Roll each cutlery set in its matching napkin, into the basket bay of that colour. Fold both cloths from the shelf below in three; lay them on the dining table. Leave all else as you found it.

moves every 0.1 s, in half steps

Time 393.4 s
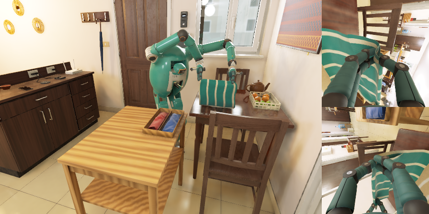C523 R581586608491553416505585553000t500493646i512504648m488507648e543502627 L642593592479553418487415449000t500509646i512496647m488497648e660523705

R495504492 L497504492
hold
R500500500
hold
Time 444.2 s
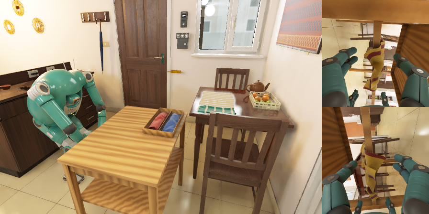C523 R395731548594505467495600502085t500449646i512550647m488550647e325661538 L407729588594505466505400498085t500552645i512450647m488450647e347668654

R500506500498500498500 L500502500500500498500
R500506500498500498500 L500502500500500498500
L500502500
hold
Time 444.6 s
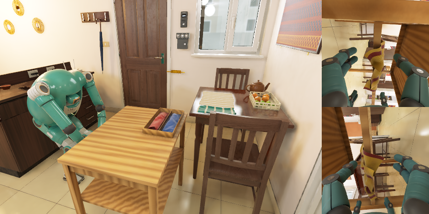C523 R395732548594504467496600501085t500449646i512550647m488550647e323662541 L407730588594504466504400499085t500552645i512450647m488450647e346668653

hold
hold
R502500500 L502500500
R506500498 L504500500
R508500497 L506500498
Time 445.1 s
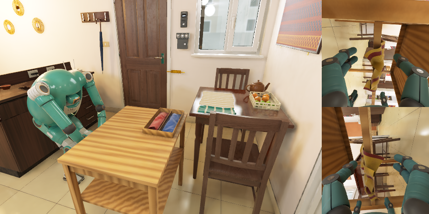C523 R396732548594504467496600501085t500449646i512550647m488550647e323662541 L408730588594504466504400499085t500552645i512450647m488450647e346668653

R510498497 L506498496
R510498497 L506498498
R510498497 L508500497
R512498497500500498500 L508500497500498498500
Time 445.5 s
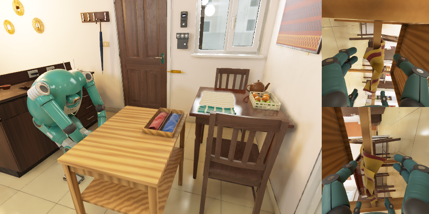C523 R398731548594504467496600501085t500449646i512550647m488550647e324662541 L409730587594504466504400499085t500552645i512450647m488450647e347668652

R512498497 L508498495
R510500497 L508498497
R510500497 L508500497
R510498497 L506500498
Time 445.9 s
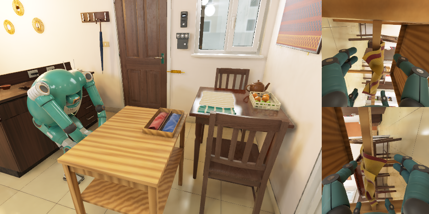C523 R400731547594503467497600501085t500449646i512550647m488550647e324662543 L411729586594503467503400499085t500552645i512450647m488450647e347668650

R512498497 L506498496
R512498497 L508498495
R510500499 L508498495
R510498497 L508500497
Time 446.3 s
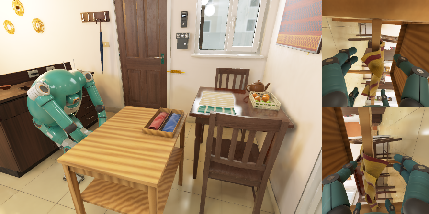C523 R403731546594503467497600501085t500449646i512550647m488550647e324662544 L412729586594503467503400499085t500552645i512450647m488450647e348667649

R510498497 L508500497
R512498495 L508498495
R512500497 L506498496
R512500497 L506500498
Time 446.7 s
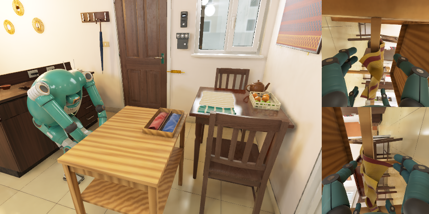C523 R405730546594503467497600501085t500449646i512550647m488550647e324661545 L414729585594503467503400499085t500552645i512450647m488450647e348667648

R510500497 L508500497
R510498497 L508498497
R508498497 L506498498498500500500
R506498500 L504500498
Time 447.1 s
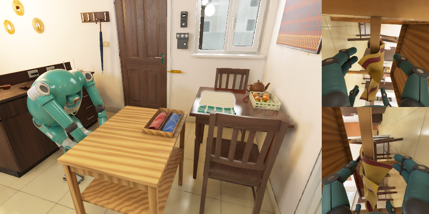C523 R407730545594503467497600501085t500449646i512550647m488550647e324661546 L415729584594503467503400499085t500552645i512450647m488450647e349667647

R504500500 L502500498
hold
hold
hold
